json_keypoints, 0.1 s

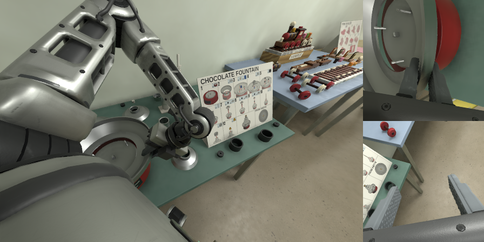R 473 -326 438, 71 2 -70, 1 -100 -1, 70. L 210 247 144, -38 59 -71, 40 -58 -71, 15. Base. Head 35 45. Camera 107 47 490, 58 41 -71, 57 -82 0
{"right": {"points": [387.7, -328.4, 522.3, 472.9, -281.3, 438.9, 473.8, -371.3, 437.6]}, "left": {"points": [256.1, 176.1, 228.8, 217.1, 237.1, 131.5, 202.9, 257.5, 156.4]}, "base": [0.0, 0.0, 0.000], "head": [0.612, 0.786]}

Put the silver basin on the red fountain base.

{"right": {"points": [387.4, -328.5, 522.1, 472.7, -281.5, 438.8, 473.7, -371.5, 437.7]}, "left": {"points": [257.5, 174.2, 227.3, 214.1, 241.4, 137.3, 206.1, 252.9, 152.1]}, "base": [0.1, 0.0, 0.000]}
